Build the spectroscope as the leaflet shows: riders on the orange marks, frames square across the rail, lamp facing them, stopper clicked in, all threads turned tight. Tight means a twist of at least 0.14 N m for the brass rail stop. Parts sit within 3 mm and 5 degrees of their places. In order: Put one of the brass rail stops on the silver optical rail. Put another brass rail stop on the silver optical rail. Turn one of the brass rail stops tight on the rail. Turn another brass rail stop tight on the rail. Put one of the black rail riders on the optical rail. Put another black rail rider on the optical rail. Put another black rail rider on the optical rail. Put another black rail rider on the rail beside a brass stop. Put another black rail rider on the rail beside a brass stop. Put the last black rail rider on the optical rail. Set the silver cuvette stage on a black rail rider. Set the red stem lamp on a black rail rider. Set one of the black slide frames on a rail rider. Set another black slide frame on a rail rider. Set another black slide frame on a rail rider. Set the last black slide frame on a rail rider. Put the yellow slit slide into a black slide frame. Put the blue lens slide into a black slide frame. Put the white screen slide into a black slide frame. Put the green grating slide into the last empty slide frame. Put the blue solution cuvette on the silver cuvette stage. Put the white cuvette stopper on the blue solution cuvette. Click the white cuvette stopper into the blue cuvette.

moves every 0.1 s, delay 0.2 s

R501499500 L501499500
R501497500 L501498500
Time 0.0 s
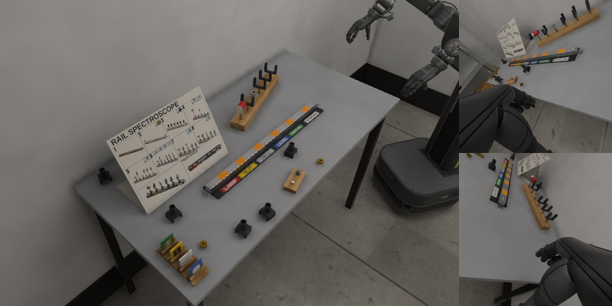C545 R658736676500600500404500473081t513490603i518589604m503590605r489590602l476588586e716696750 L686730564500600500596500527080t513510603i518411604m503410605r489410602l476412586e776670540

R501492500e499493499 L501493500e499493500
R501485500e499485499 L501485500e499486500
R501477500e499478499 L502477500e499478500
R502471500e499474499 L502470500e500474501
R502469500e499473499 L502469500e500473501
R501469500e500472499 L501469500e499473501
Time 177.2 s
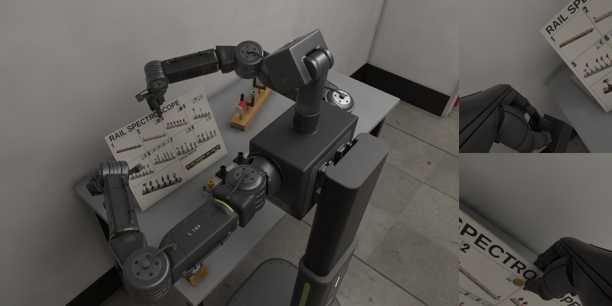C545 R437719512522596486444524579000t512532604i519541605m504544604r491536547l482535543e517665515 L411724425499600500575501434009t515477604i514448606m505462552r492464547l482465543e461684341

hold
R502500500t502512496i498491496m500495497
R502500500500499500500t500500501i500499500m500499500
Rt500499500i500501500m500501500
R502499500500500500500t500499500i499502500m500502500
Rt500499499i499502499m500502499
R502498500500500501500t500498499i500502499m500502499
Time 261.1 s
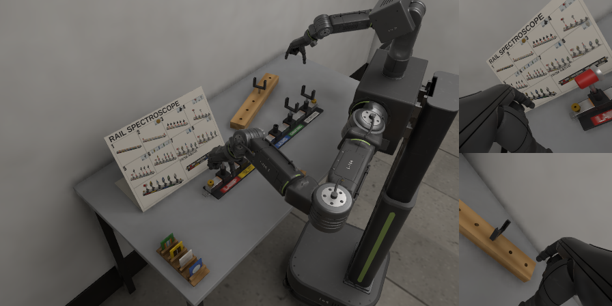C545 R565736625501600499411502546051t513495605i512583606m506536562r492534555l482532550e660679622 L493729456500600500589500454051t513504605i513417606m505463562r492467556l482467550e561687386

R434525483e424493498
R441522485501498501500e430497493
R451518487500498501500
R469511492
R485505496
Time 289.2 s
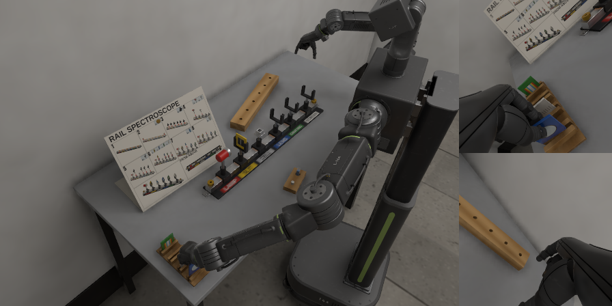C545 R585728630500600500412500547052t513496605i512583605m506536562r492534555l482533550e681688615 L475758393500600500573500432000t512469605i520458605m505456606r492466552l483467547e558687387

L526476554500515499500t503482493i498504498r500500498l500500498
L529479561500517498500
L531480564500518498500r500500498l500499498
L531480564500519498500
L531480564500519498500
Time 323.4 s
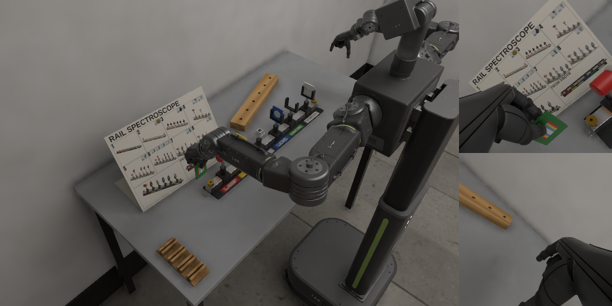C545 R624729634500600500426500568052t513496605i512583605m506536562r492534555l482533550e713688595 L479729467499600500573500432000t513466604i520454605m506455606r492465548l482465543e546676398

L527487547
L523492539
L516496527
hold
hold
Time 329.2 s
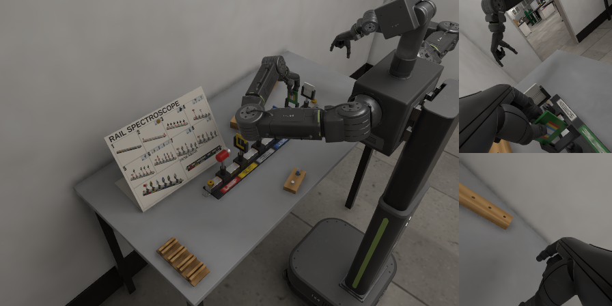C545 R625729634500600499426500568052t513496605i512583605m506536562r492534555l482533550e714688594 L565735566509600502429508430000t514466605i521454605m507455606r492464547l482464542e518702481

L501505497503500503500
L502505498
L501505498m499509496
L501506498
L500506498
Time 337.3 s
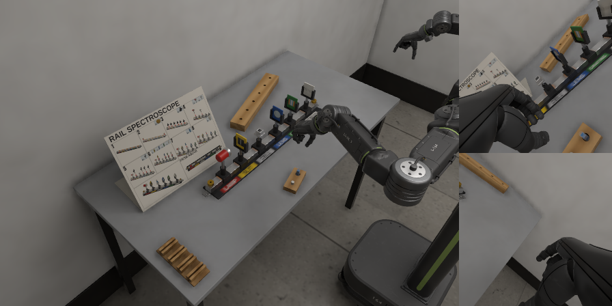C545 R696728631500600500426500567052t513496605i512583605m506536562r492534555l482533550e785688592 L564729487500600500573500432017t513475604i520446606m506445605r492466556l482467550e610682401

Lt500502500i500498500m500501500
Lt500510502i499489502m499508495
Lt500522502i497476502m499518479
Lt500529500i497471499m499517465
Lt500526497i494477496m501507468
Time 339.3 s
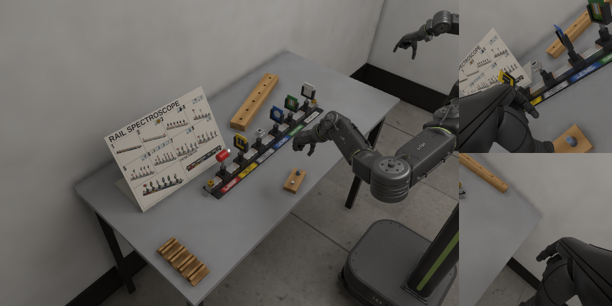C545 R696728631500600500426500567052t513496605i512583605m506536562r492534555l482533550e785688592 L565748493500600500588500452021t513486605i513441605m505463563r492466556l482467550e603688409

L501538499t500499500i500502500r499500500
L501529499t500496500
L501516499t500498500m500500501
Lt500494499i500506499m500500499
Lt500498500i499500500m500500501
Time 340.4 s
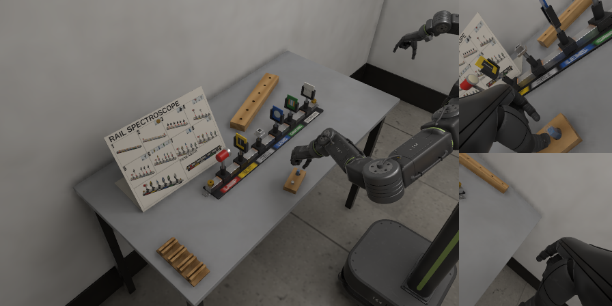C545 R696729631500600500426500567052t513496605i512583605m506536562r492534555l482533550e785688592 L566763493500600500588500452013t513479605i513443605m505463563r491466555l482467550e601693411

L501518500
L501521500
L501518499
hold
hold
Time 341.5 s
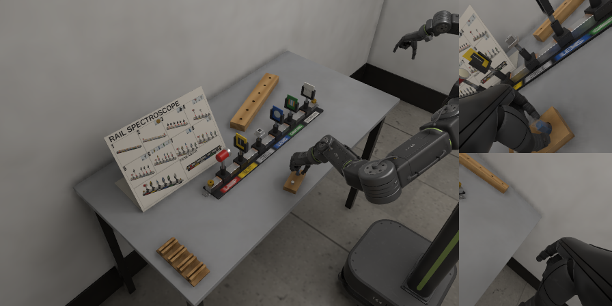C545 R696729631500600500426500567052t513496605i512583605m506536562r492534555l482533550e785688592 L566771493500600500588500452009t513475604i513443605m505463563r491466555l482467550e600696413

Lt500495500i500504500
Li500504500
Lt500497500i501504500
Lt500497499i500504499
Lt500492497i501507497m500500498r501500498l500500498
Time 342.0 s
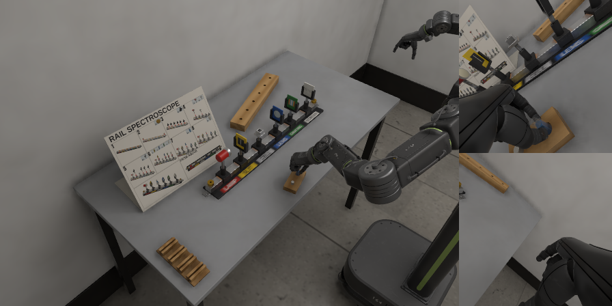C545 R696729631500600500426500567052t513496605i512583605m506536562r492534555l482533550e785688592 L566771493500600500588500452002t513470605i513448605m505464563r491466555l482467550e600696413

Lt501488495i502511496m500500497l501500498
L500499500r500500498
L500496500m500500497r500500498l501499498
L501489500i501511496m500500497r500500498
L501478499r500500498l500500498
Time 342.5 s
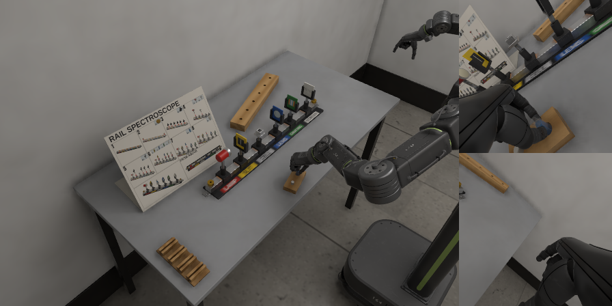C545 R696729631500600500426500567052t513496605i512583605m506536562r492534555l482533550e785688592 L566771493500600500588500452000t513469604i514449605m505463560r492466553l483467548e600696413

L496469503500500499500m500500497r500500498l500500498
L489462510500501497500
L477461521501504494500m500500498r500500498l500500498
L464461532501506492500m500500498r500500498e483500526
L454462540501507490500
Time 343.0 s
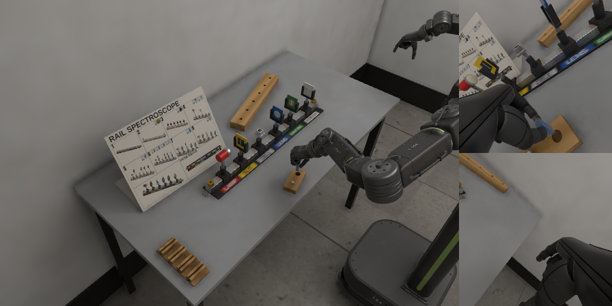C545 R696728631500600500426500567052t513496605i512583605m506536562r492534555l482533550e785688592 L562759496503600500587498451001t513469604i513449605m505463555r492466550l482467545e600693413

L451462544501508489500
L451462545502508489500m500499498r500499499l500499499
L452462545503508490500
L453466543503507490500
L455471541503507491500
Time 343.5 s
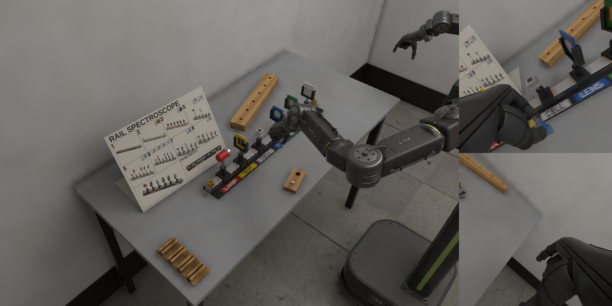C545 R696729631500600500426500567052t513496605i512583605m506536562r492534555l482533550e785688592 L544745512518598500580486442001t513469604i513449605m506463553r492466548l482466544e590694434

L464487533502506493500t502489497r499499499l500499499
L477505522501504496500
L489515510
L496513502500500500500
hold
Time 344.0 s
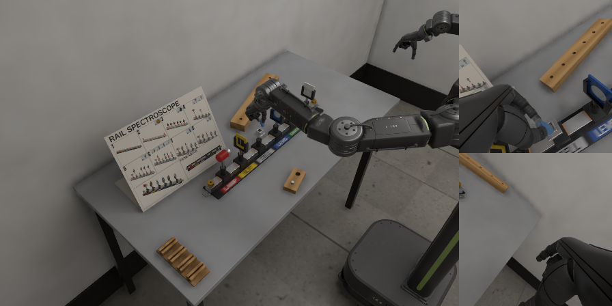C545 R696729631500600500426500567052t513496605i512583605m506536562r492534555l482533550e786688592 L529738527530595501572478435001t513469604i513449605m506462552r491465547l482465542e586694459

L500502498
hold
hold
L501500499500500501500
L501502498501501502500
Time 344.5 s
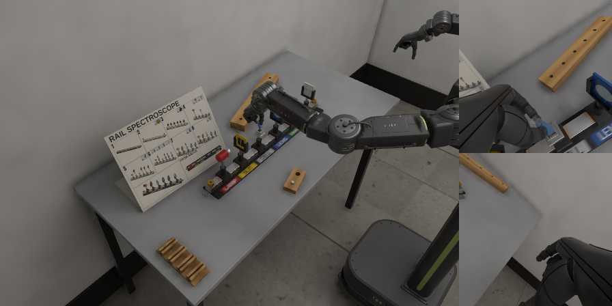C545 R696729631500600500426500567052t513496605i512583605m506536562r492534555l482533550e786688592 L528740527530595501573478435001t513469604i513449605m506462552r491464547l482465542e586695460

L502503497502502502500
L501504498502502502500
L500504498
L499503499
L498502499
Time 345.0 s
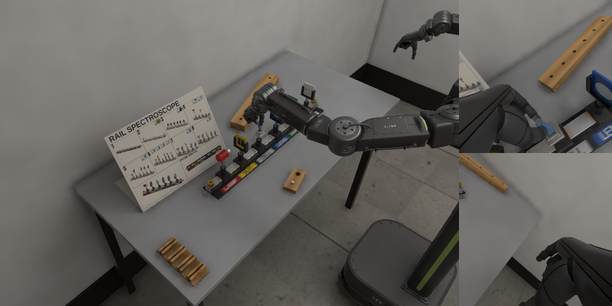C545 R696729631500600500426500567052t513496605i512583605m506536562r492534555l482533550e786688592 L528741527528596502572481433001t513469604i513449605m506462552r491464547l482465542e586696458

L497502499
L497502499
L499502499500500503500
L502502499500500506500
L504502499500500508500
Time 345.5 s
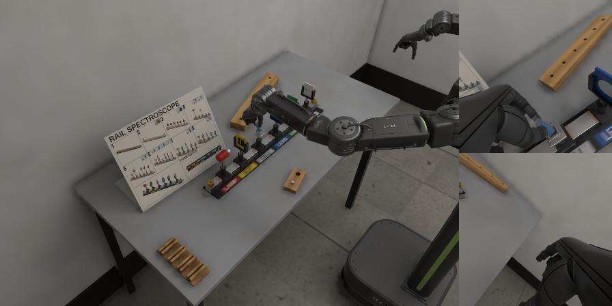C545 R696729631500600500426500567052t513496605i512583605m506536562r492534555l482533550e785688592 L527743527527596502572481433001t513469604i513449605m506462552r491464547l482465542e586697459

L505502499500500508500
L505502499500500509500
L505502499500500509500
L506502499500500509500
L506503499500500509500e501498487
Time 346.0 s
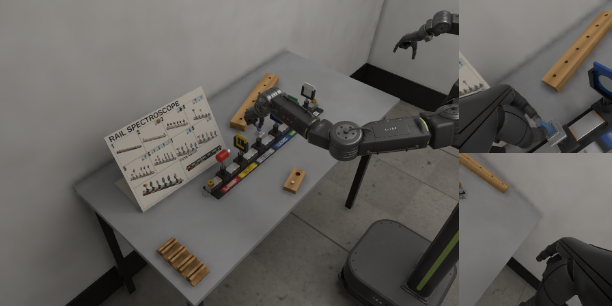C545 R696729631500600500426500567052t513496605i512583605m506536562r492534555l482533550e785688592 L528744527516599502573490433001t513469604i513449605m506462552r491464547l482465542e587698452

L505503499500500508500
L505502500500500508500
L504502499500500507500
L504502500500500506500
L503502499500500504500
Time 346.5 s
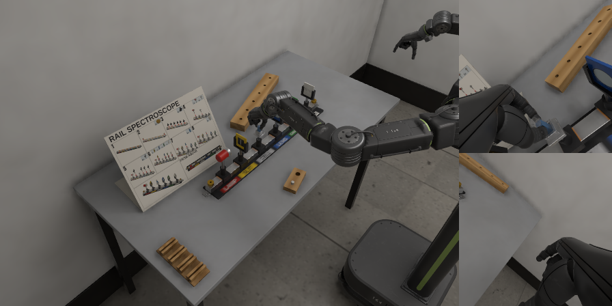C545 R696729631500600500426500567052t513496605i512583605m506536562r492534555l482533550e785688592 L529745527503600502574499433001t513469604i513449605m506462552r491464547l482465542e587697447

hold
hold
hold
Lt501489496i502510497r500499500
Lt500495499i501505499
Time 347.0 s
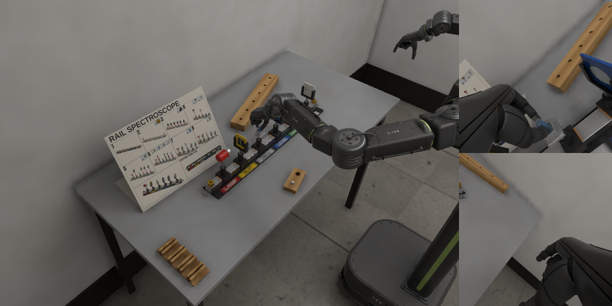C545 R696729631500600500426500567052t513496605i512583605m506536562r492534555l482533550e785688592 L530746527498600502574502433003t513470605i513448605m506462552r491465547l482465542e587698446

Lt500501500i500499500r500501500
Lr500501500
L500498499t500502500i500499500
L500489499t500502500i500498500
L501477499t500503500i500497500
L503467496500501500500t500507500i500495500m500501504r500501502l500500502
L507465491500503500500m500501505r500501505l500501503
L515479477500507500500i500498500m500500505r500500504l501502505
L522497464500512500500m500500505r500500503l500501503
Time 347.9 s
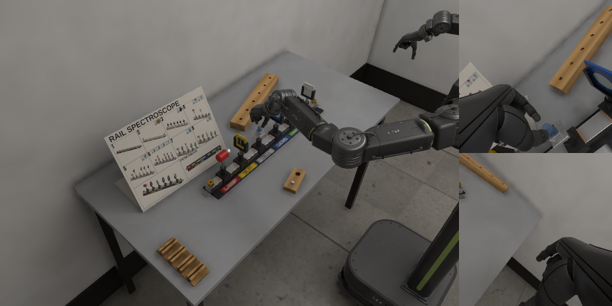C545 R696729631500600500426500567052t513496605i512583605m506536562r492534555l482533550e785688592 L530739526498600502574502433010t513476605i513444605m506463554r491465548l482465543e587695445

L528517454499515500500m500500505r500500502l501502503
L530529450499516499500m500500502l501501502
L532536449499517499500m500500502r500500502l501501502
L533539448499517499500
L534540447499517499500r500500502l500500501
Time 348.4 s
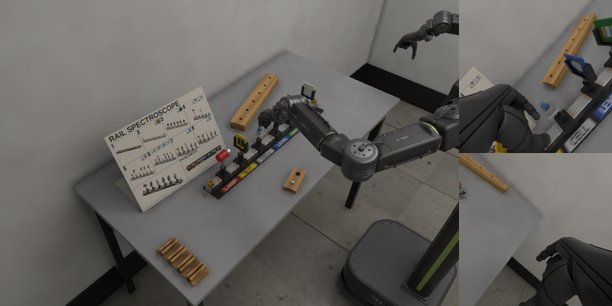C545 R696728631500600500426500567052t513496605i512583605m506536562r492534555l482533550e785688592 L540741511498600501561502421013t513479605i513442605m506463561r492466553l482468548e593694425

L534540446500517499500
L533540447500517498500
L531539450500516498500
L523536461499513499500
L516532474
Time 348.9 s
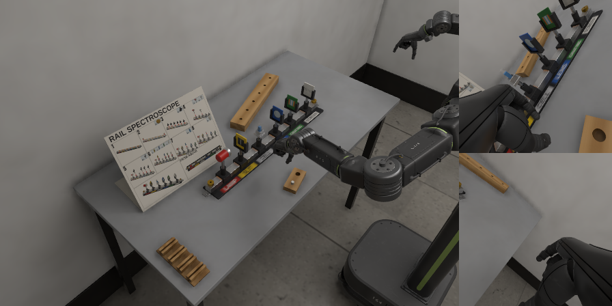C545 R696728631500600500426500567052t513496605i512583605m506536562r492534555l482533550e785688592 L554758489499600501539501408013t513479605i513442605m506463562r492466555l482468550e603689408

L508521486499504500500
L504511494
hold
hold
hold
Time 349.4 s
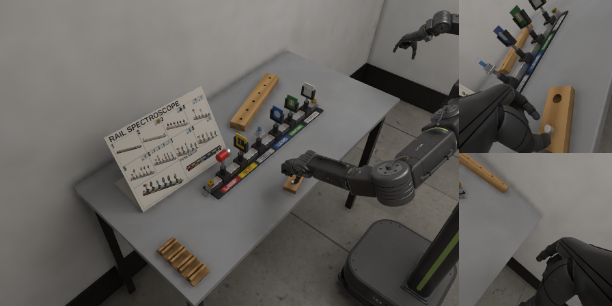C545 R696729631500600500426500567052t513496605i512583605m506536562r492534555l482533550e785688592 L559768480500600500530500405013t513479605i513442605m506463562r492466555l482468550e605689406

L501505500
L501510501501500499500
L501514501
L501513500
L501509499
hold
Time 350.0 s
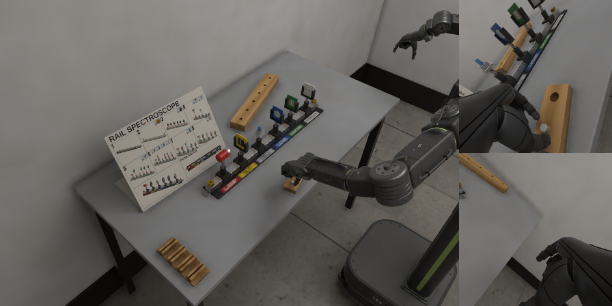C545 R696729631500600500426500567052t513496605i512583605m506536562r492534555l482533550e785688592 L559772481501600500530500405013t513479605i513442605m506463562r492466555l482468550e604691408

hold
hold
Lt499501500
hold
Lt500495500i500504500
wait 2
Lt500494500i500504500
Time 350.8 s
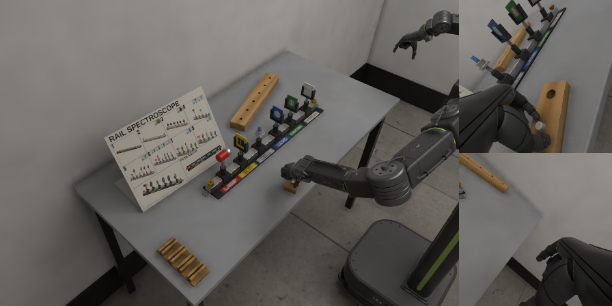C545 R696729631500600500426500567052t513496605i512583605m506536562r492534555l482533550e785688592 L559773480501600500530500405011t513478605i513444605m506463562r492466555l482468550e604691408

Li500504500
Lt500494499i500504500
Lt500494499i500504500
Lt500494500i500499500
Lt500497499i500503499
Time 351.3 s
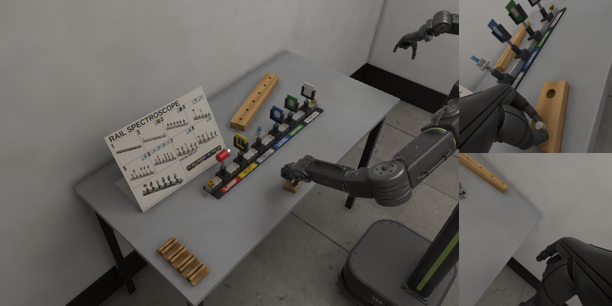C545 R696729631500600500426500567052t513496605i512583605m506536562r492534555l482533550e785688592 L559773481501600500530500405002t513471605i513449605m506463562r492466555l482468550e604691408

Lt500493497i501508497m500500499r500500499l500499499
Lt501490496i502513496m500500497r500500497l501500498
Lt501489496i502512496
Lm500500497l501500498
L501497499m500500497r500500498l500500498
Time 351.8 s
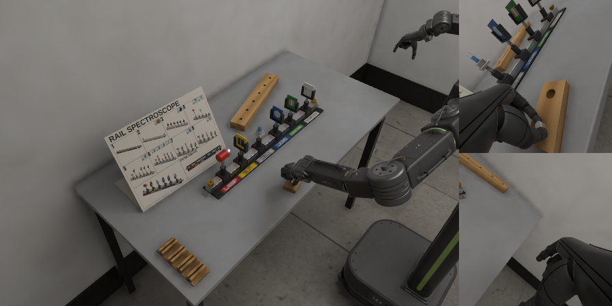C545 R696729631500600500426500567052t513496605i512583605m506536562r492534555l482533550e785688592 L559773481501600500530500405000t513470604i513450605m506463560r492466553l482467548e604691408

L500491500r500500498l500500498
L500481500m500500497r500500498l500500498
L497472506500499500500
L492466514500496500500m500500498r500500498l500499498
L485463526500492500500m500500498
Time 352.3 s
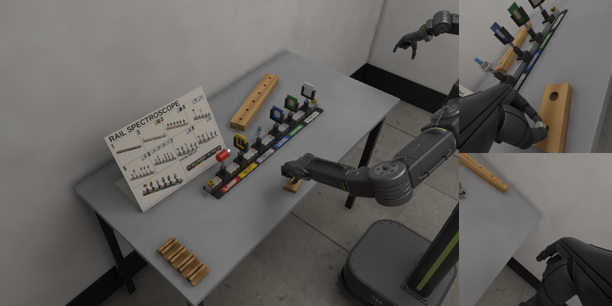C545 R696728631500600500426500567052t513496605i512583605m506536562r492534555l482533550e785688592 L558767482501600500531500405000t513470604i513450605m506463555r492466550l482467545e604689407

L478461537500488500500
L473461545500485500500m500499498r500499498l500499499e480508527
L470461549500484501500
L469460550500484501500
L470460549500484501500
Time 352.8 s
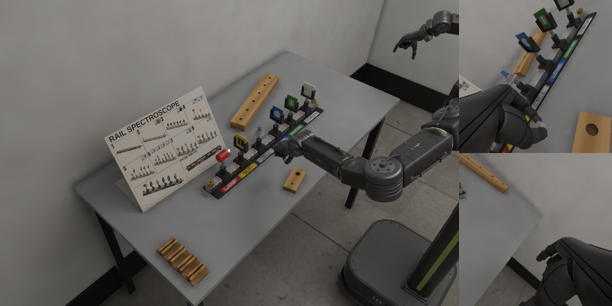C545 R696729631500600500426500567052t513496605i512583605m506536562r492534555l482533550e785688592 L548751498501600500548500412001t513470604i513450605m506462553r492465548l482466543e599692415

L471461548500484501500
L472463547500485501500r500499499l500499500
L473467546500485501500
L473471545500485501500
L478484538500488501500
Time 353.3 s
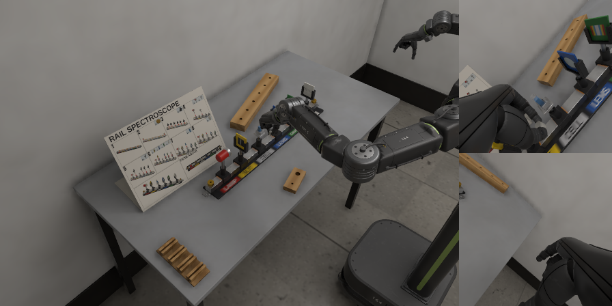C545 R696729631500600500426500567052t513496605i512583605m506536562r492534555l482533550e785688592 L536737517501600500564499424001t513470604i513450605m506462553r492464547l482465543e590693434

L485502526500492501500
L493513513
L498513504500498501500
hold
hold
